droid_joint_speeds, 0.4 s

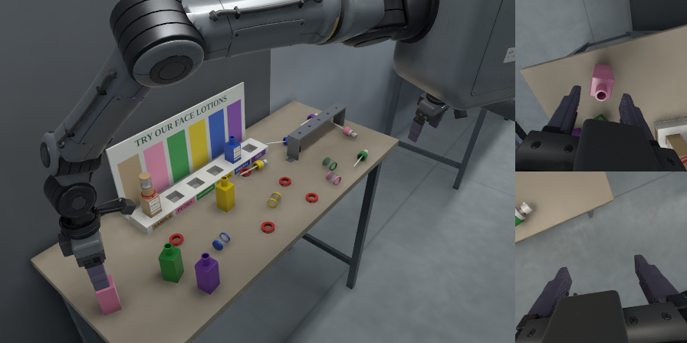R joints -29 11 -7 129 -5 -89 1, 299 -238 933, 19 -6 -98, 25 -96 11, 94. L joints 58 102 -114 76 -36 18 164, 116 754 941, 0 0 -100, 100 3 0, 58. Torso joints 580. Base. Camera -517 669 1611, 73 -31 -60, -39 -92 0

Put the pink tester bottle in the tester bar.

[0.00, 0.00, 0.00, 0.00, 0.00, 0.00, 0.00, 0.00, -0.03, -0.17, -0.21, -0.12, 0.25, 0.05, 0.19, 0.38, 0.000, 0.000, 0.000, 0.000]
